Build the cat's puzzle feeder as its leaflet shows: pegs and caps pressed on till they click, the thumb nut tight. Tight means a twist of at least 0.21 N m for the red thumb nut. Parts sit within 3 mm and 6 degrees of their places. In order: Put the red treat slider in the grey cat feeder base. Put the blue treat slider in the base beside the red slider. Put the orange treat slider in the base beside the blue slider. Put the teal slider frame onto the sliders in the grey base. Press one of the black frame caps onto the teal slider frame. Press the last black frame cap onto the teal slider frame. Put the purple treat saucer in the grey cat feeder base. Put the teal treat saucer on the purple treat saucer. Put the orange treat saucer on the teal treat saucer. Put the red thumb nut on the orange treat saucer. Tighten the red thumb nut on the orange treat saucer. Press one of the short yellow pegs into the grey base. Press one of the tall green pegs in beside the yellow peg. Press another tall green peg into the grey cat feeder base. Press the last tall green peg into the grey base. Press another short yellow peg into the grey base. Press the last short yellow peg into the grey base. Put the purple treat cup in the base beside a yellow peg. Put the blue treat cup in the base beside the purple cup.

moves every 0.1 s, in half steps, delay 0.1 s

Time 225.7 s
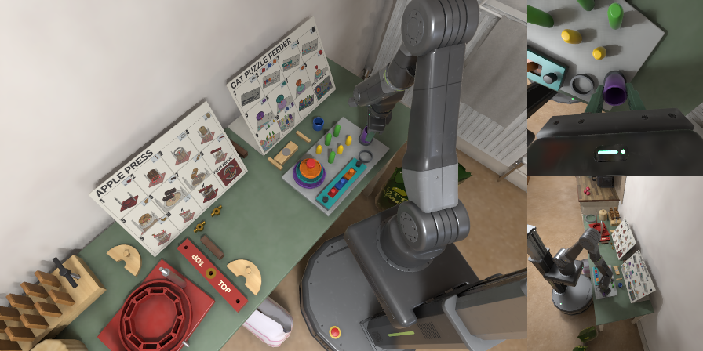C564 R587758416499600500515500599039e580614381

R498496498
R500490498
R500484498
R500484498
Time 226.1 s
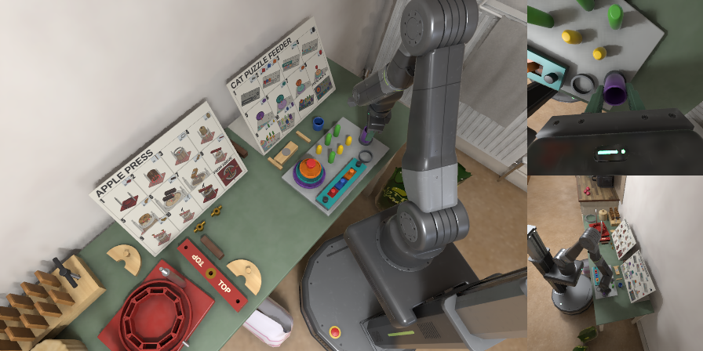C564 R587757416500600500515500599039e579613380

hold
hold
hold
R500502498
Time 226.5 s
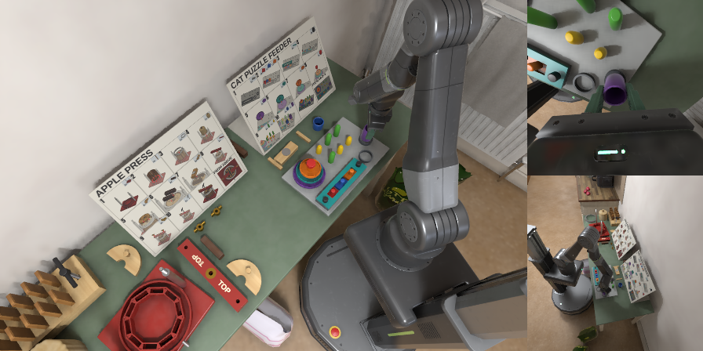C564 R587755416500600500515500599039e580612378

R500506498
R500508498
R500508498
R500510498
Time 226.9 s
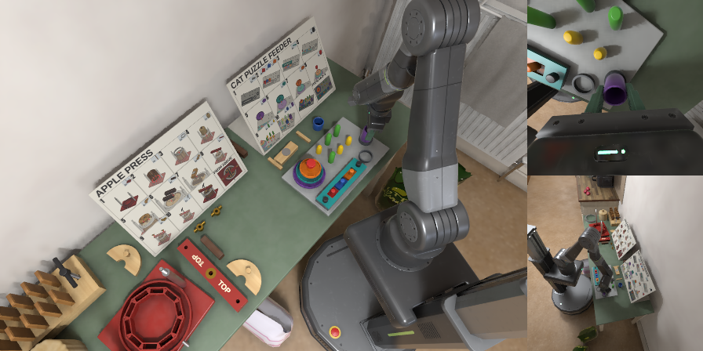C564 R587756416500600500515500599039e579613379

R502512498
R500512498
R500514498
hold
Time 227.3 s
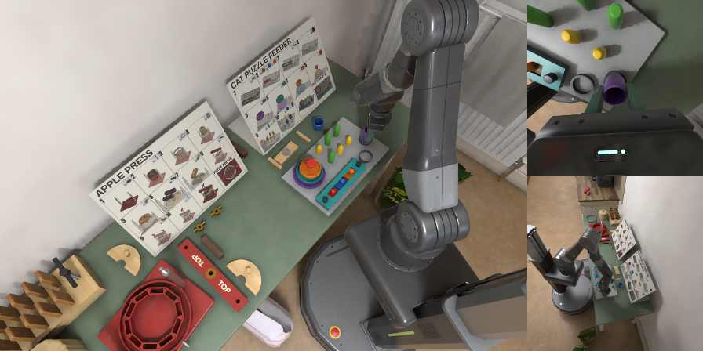C564 R587758416499600500515500599039e579614381

hold
R498508498
R498502498
R498496498
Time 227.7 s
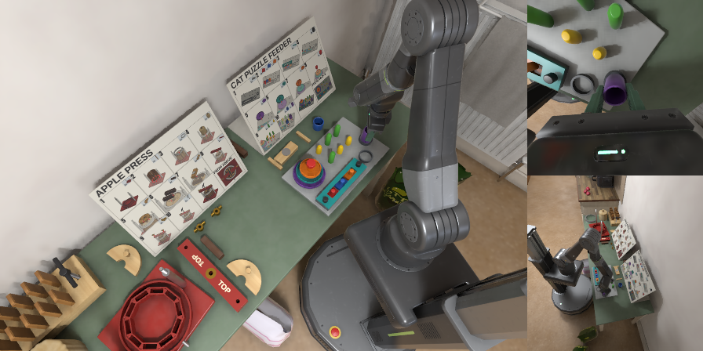C564 R587758416500600500515500599039e579614381

R500490498
R500486498
R500486498
R500490498
